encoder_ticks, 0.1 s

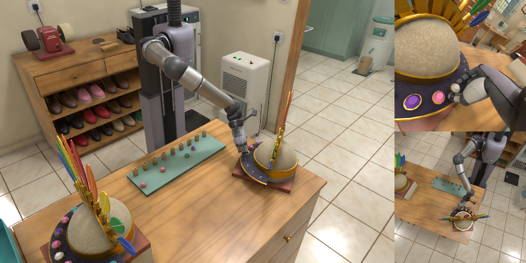R joints 97 21 47 86 50 57 -34, 600 -84 69, 25 23 -94, 67 -75 0, 17, tips 13 18 105, 13 59 105, 5 37 57, -9 35 50. Torso joints 770. Base. Camera 1130 -860 839, -60 55 -58, 68 73 -1
3149,2286,2579,3031,2615,2695,1662,17,13,18,105,13,59,105,5,37,57,-9,35,50,770,0,0,2048

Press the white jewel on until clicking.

3149,2286,2579,3031,2615,2695,1662,17,13,18,105,13,59,105,5,37,61,-9,34,54,770,0,0,2048
